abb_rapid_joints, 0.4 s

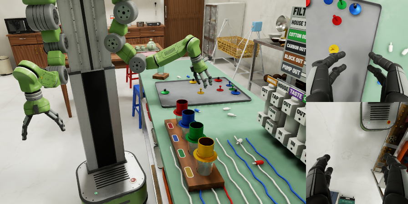R joints 18 -36 59 93 68 -158 -39, 358 -286 94, 0 0 -100, 0 100 0, 126, tips 18 -74 147, 18 74 147, -18 74 147, -18 -74 147. L joints 60 -27 60 83 132 117 -108, 259 583 117, 4 38 -93, 100 -10 0, 56, tips 19 36 147, 18 -36 147, -18 -36 147, -18 35 146. Torso joints 733. Base. Camera 1279 -163 579, -84 34 -42, 39 92 -4
T_ROB_R: MoveAbsJ [17.9,-35.7,59.0,93.0,68.4,-157.6,-39.5], vmax, fine, tool0;
T_ROB_R: g_MoveTo 126.1;
T_ROB_R: Set_thumb [18.4,-73.8,146.7];
T_ROB_R: Set_index [18.4,73.6,146.7];
T_ROB_R: Set_middle [-18.4,73.6,146.7];
T_ROB_R: Set_ring [-18.4,-73.6,146.7];
T_ROB_L: MoveAbsJ [59.9,-27.0,60.2,82.9,131.5,117.4,-107.6], vmax, fine, tool0;
T_ROB_L: g_MoveTo 55.9;
T_ROB_L: Set_thumb [18.7,35.7,146.7];
T_ROB_L: Set_index [18.4,-36.2,146.9];
T_ROB_L: Set_middle [-18.4,-35.6,146.9];
T_ROB_L: Set_ring [-18.4,35.3,146.1];
Set_torso [733.1];
Set_base [0.0,0.0,0.0];

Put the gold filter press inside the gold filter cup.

T_ROB_L: MoveAbsJ [70.4,-24.9,52.4,84.2,135.4,103.9,-98.8], vmax, fine, tool0;
T_ROB_L: g_MoveTo 55.8;
T_ROB_L: Set_index [18.4,-36.1,147.0];
T_ROB_L: Set_middle [-18.4,-35.5,147.0];
T_ROB_L: Set_ring [-18.4,35.6,146.1];
Set_base [-0.2,0.0,0.0];
